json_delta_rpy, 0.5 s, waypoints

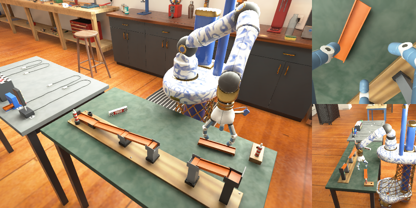R 371 341 917, 0 4 -100, 99 16 0, 85, tips 0 -50 146, 44 26 146, -43 26 146. Base. Camera 1011 475 1495, -67 -48 -57, -58 81 0

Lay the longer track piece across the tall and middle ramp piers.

{"arm": {"position": {"x": -18.5, "y": -4.7, "z": -55.2}, "rotation": {"roll": -2.3, "pitch": -0.2, "yaw": 1.8}, "index": {"index_x": -0.5, "index_y": -0.4, "index_z": -0.1}, "middle": {"middle_x": 0.5, "middle_y": -0.3, "middle_z": -0.2}}, "base": {"forward": -0.1, "left": 0.0, "turn_left": 0.0}}
